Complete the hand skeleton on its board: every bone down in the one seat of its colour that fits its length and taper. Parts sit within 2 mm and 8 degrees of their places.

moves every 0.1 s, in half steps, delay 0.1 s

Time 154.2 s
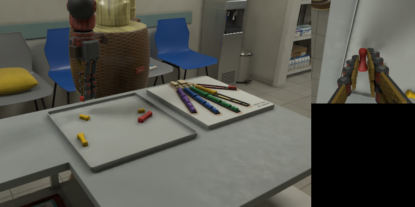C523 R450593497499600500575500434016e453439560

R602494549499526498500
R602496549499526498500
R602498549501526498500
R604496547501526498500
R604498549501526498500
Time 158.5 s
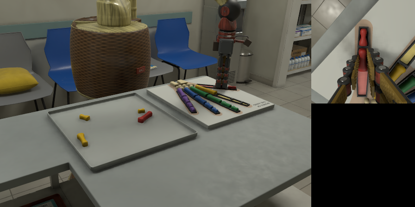C523 R568601548500600500483500402016e517448584

R498498501
hold
hold
hold
hold
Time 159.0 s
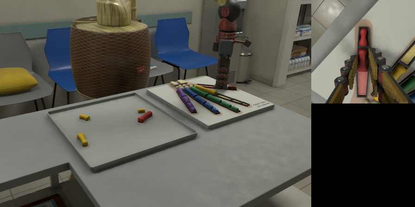C523 R568602548499600500483500402024e517448584

hold
R496484501
R496472499499500498504
R489462490499496498500
R479464483500492500500
R462470467500484500500
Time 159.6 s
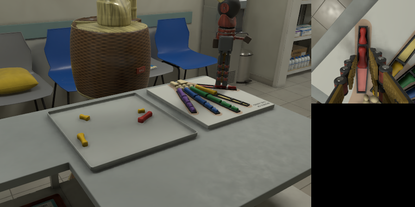C523 R567597548500600500484500401024e515445585

R445478450500476500500
R432486438500468500500
R424492431498464501500
R419496429499462502500
R419498429499462502500
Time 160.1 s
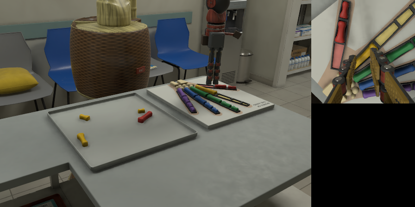C523 R551593533501600500510500401028e503441577

R421496428498462501500
R419498429498462501500
R419496429499462502500
R419498429499462502500
R421498430499462502500
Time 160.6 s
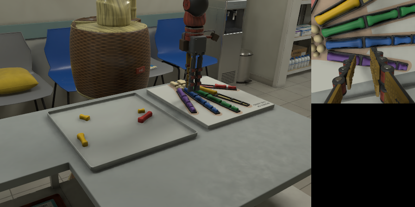C523 R530593514500600500544500410028e492442567

R421498430499462502500
R421500430498462501500
R419506430498464501500
R421512430499464502500
R427516435499464502500
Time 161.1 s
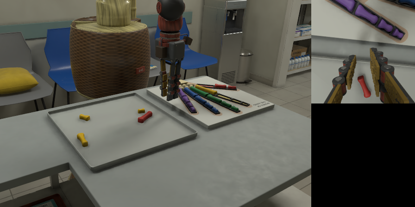C523 R509594495501600500571500430028e481446557

R436520445499468502500
R449520456498474501500
R465514470498482501500
R479508483498490501500
R490502494
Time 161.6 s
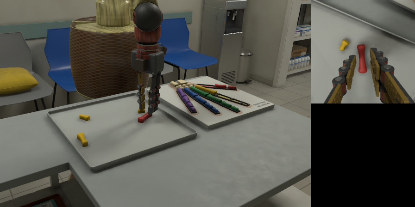C523 R495600483501600501586500449028e475452549

hold
R501496502498500501500
hold
R501498502
R501506502
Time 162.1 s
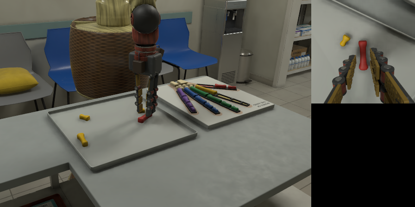C523 R494600482500600500586500450028e475452549

R501514502500502500500
R499518504
R499514504
R499506504
hold
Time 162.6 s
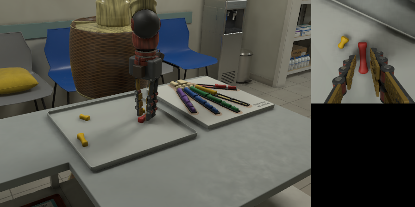C523 R494604482500600500586500449028e475455547

R501496502498500501472
hold
hold
hold
hold
